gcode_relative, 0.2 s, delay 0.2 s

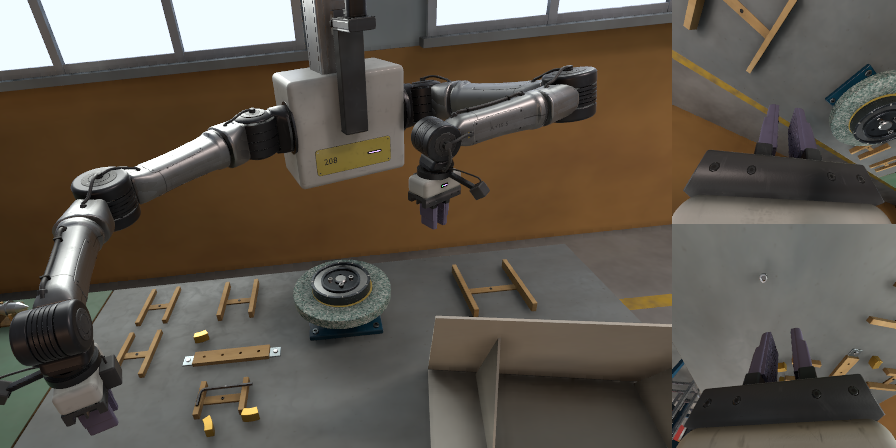R 543 -609 88, -1 1 -100, -100 -9 1, 20. L 399 50 179, 0 1 -100, 21 -98 0, 16. Base. Camera 1073 -371 627, -83 26 -49, 34 94 -9

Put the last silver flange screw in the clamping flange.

T1 G91 G1 X3.1 Y-9.0 Z-13.3 A0.1 B0.2 C3.1 S19.8
